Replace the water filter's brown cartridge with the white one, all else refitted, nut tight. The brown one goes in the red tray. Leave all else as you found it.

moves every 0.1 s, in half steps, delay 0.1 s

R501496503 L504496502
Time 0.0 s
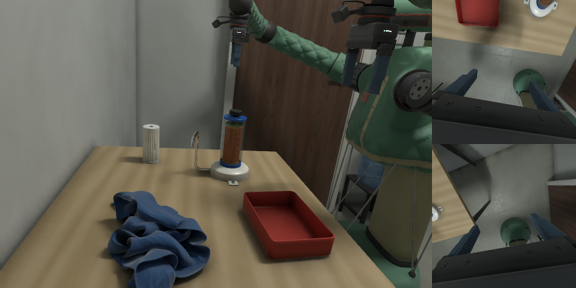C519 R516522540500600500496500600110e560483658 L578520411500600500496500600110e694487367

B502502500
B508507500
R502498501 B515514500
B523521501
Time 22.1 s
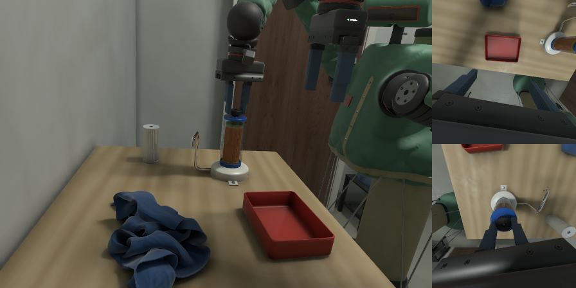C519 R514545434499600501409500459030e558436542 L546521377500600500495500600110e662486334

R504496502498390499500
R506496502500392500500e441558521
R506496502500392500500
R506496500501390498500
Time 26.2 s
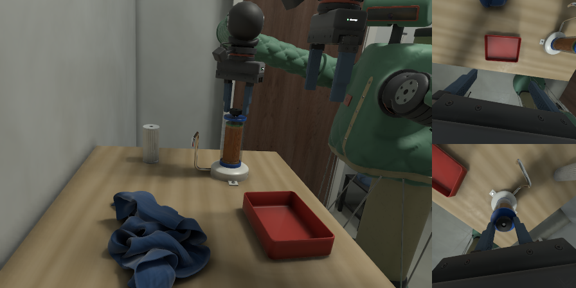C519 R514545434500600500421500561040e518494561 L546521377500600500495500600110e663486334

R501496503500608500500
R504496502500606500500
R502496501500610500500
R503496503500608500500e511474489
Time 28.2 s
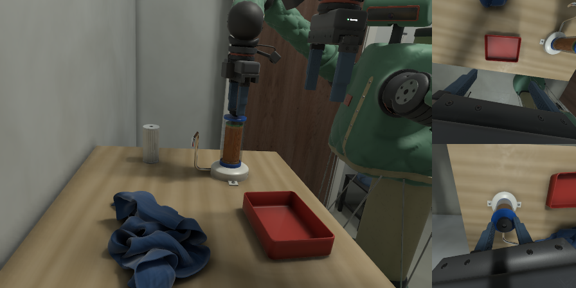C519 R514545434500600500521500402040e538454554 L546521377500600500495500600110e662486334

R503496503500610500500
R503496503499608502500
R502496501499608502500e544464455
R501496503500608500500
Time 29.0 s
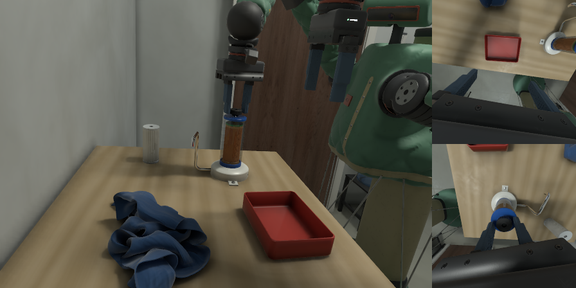C519 R514544434500600500406500467040e556437543 L546521377500600500495500600110e662486334

hold
hold
R501498503500500500460
hold
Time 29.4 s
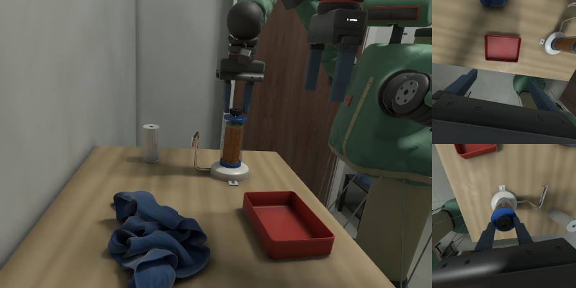C519 R514544434500600500403500477034e558435541 L546521377500600500495500600110e662486334

hold
hold
R504496502499476502500
R504496502499436502500
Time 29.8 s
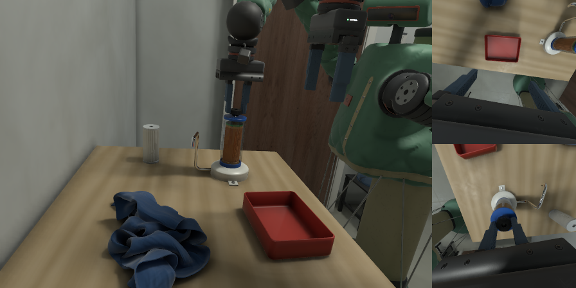C519 R514544434500600500404500472030e558436542 L546521377500600500495500600110e662486334

R504496502500404500500
R504496502498392499500e441556523
R506496502498388499500
R506496502498388499500
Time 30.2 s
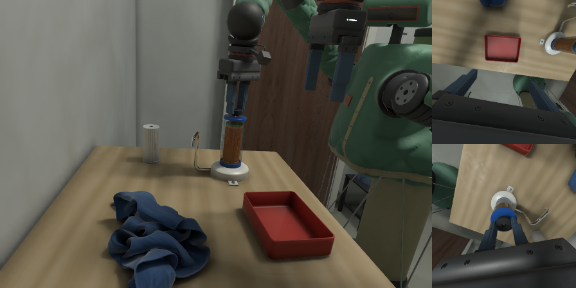C519 R513544434499600500438500422030e550441547 L546521377500600500495500600110e662486334

R506496502501392498500
R506498502501392498500
R506498502501390498500
R507498503501390498500e456562508
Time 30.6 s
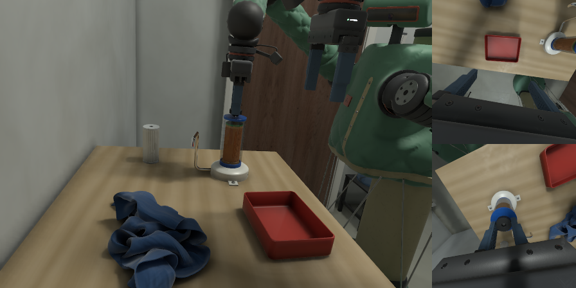C519 R513544434499600500509500400030e540451553 L546521377500600500495500600110e663486334

R507498505501390498500e458562507
R507498505501392498500e462562504
R507498505501390498500e462564502
R506498507501388498500e466562499
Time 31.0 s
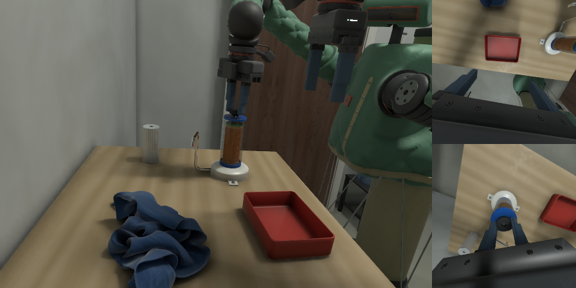C519 R514544434499600500576500435030e533461557 L546521376500600500495500600110e663486334

R504498506501392498500
R504498506503390499500
R504498506502390501500
R504498506501390498500
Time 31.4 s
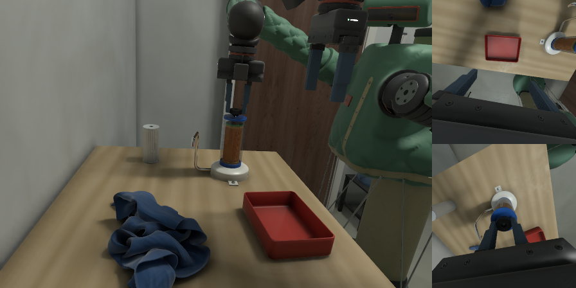C519 R514544434499600500600501506030e527471559 L546521377500600500495500600110e663486334

R504498506501390498500e480552492
R501498507500392500500
R501498507502392501500
R501498507502390501500
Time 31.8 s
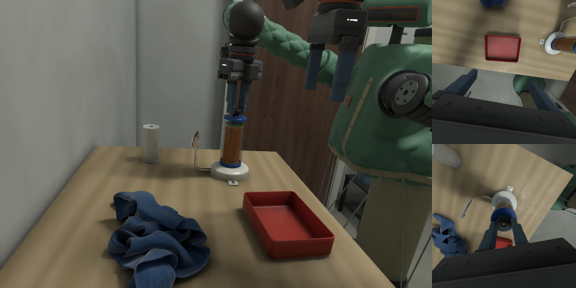C519 R514544434500600499567501574030e523479561 L546521377500600500495500600110e663486334

R502498505502392501500e487540488
R500498504503392499500
R500498504502390501500
R500498504502392501500
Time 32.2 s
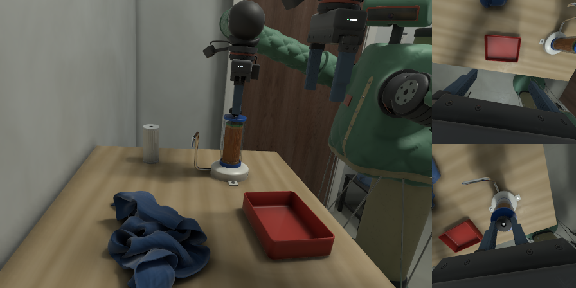C519 R514544434500600500496500600030e520487561 L546521377500600500495500600110e663486334

R500498504502390501500
R500498504502390501500e493534486
R501498503502390501500
R501498503502392501500
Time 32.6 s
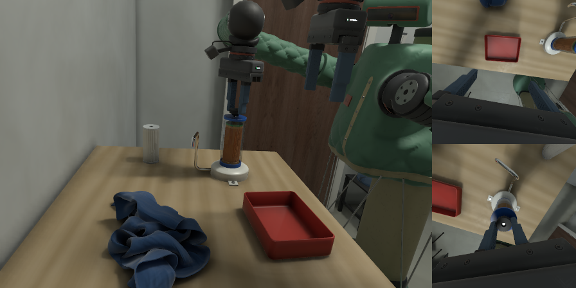C519 R514544434500600499428500569030e518493561 L546521377500600500495500600110e662486334

R501498503500414500500
R501498503500456500500
hold
hold
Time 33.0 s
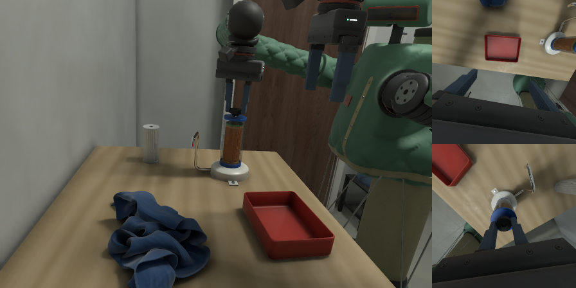C519 R514544434500600500404500527030e517498561 L546521377500600500495500600110e663486334

R502498501500500500511
hold
hold
R503496503
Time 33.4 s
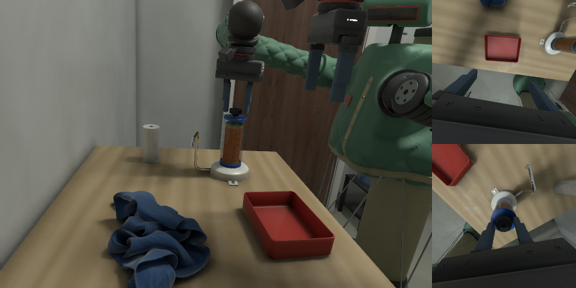C519 R514544434500600500404500527041e517498561 L546521377500600500495500600110e663486334

R503496503499508502500
R503496503499542502500
R503496503500582500500e506482490
R501496503500604500500
